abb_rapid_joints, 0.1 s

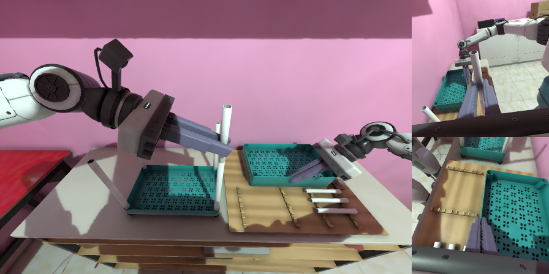R joints 81 72 -93 86 -56 72 -85, 453 -331 69, 1 57 -82, 100 -1 0, 2. L joints 99 53 -84 125 130 -37 149, 352 -34 333, -1 -91 -42, -100 1 0, 13. Torso joints 299. Base. Head 0 40. Camera 154 0 519, 77 0 -64, 0 -100 0
T_ROB_R: MoveAbsJ [80.7,72.1,-93.1,85.8,-56.3,71.7,-85.0], vmax, fine, tool0;
T_ROB_R: g_MoveTo 2.3;
T_ROB_L: MoveAbsJ [99.0,53.2,-83.9,124.8,129.8,-36.9,149.5], vmax, fine, tool0;
T_ROB_L: g_MoveTo 13.4;
Set_torso [299.4];
Set_base [0.0,0.0,0.0];
Set_head [0.1,39.6];

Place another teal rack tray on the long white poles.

T_ROB_R: MoveAbsJ [80.8,72.0,-93.0,85.6,-56.2,71.8,-85.0], vmax, fine, tool0;
T_ROB_R: g_MoveTo 0.0;
T_ROB_L: MoveAbsJ [98.5,52.5,-85.4,124.7,128.7,-37.6,149.8], vmax, fine, tool0;
T_ROB_L: g_MoveTo 0.3;
Set_torso [298.5];
